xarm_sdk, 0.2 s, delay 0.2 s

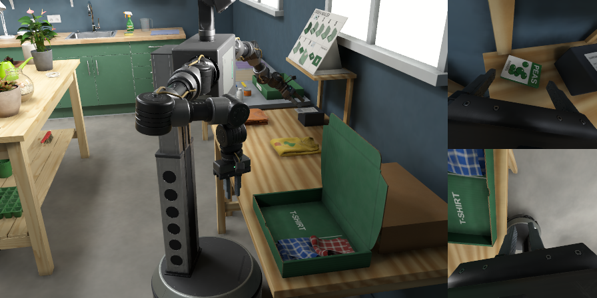R 237 -496 972, 0 0 -100, -77 -64 0, 24. L 415 783 873, 77 -10 -63, -12 -99 1, 107. Base. Camera 459 -1657 1658, -19 89 -41, 98 20 -2
right.set_servo_cartesian([237.0, -496.5, 972.1, -179.8, 0.0, -50.2])
right.set_gripper_position(188)
left.set_servo_cartesian([414.8, 783.2, 872.6, 179.3, -51.2, -6.1])
left.set_gripper_position(826)
base.move(0.0, 0.0, 0.0)

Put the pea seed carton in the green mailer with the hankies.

right.set_servo_cartesian([237.1, -496.6, 972.0, -179.8, 0.0, -50.1])
left.set_servo_cartesian([421.7, 783.0, 869.5, 179.6, -52.1, -11.7])
left.set_gripper_position(849)
base.move(-0.2, 0.0, 0.0)
